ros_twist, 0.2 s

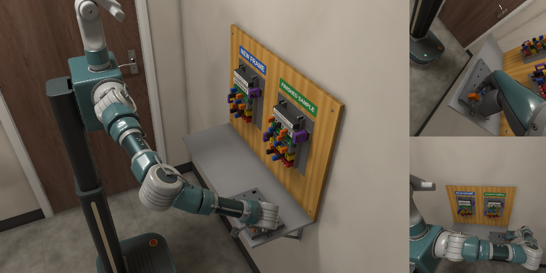R 423 -481 947, 27 2 -96, -6 100 1, 9, tips 15 30 124, 15 65 126, 7 43 74, -10 40 66, -22 39 60. Base. Camera 10 -1183 1974, 26 74 -62, 94 -35 -3

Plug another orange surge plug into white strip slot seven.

twist: {linear: {x: 0.000, y: 0.000, z: 0.000}, angular: {x: 0.00, y: 0.00, z: 0.00}}
gripper: {position: 0.002}
thumb: {thumb_x: 0.000, thumb_y: 0.024, thumb_z: 0.000}
index: {index_x: 0.006, index_y: -0.034, index_z: 0.000}
middle: {middle_x: 0.000, middle_y: 0.000, middle_z: 0.000}
ring: {ring_x: 0.000, ring_y: 0.000, ring_z: 0.000}
little: {little_x: 0.000, little_y: 0.000, little_z: 0.000}
cmd_vel: {linear: {x: 0.000, y: 0.000}, angular: {z: 0.00}}
